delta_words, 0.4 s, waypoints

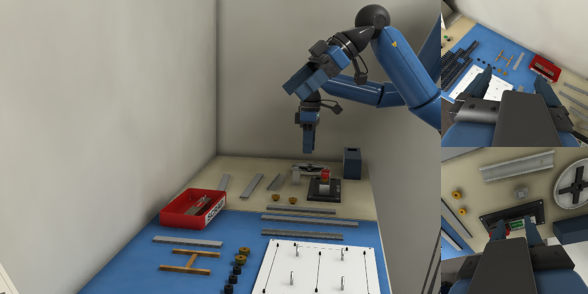R 285 364 1669, 0 100 0, 31 0 95, 42. L 166 125 1174, -74 66 -10, -13 0 99, 94. Base. Camera 497, 0 21 98, 100 0 0

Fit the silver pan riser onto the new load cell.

R left 14 away 17 ccw 43 L right 0 B500500500
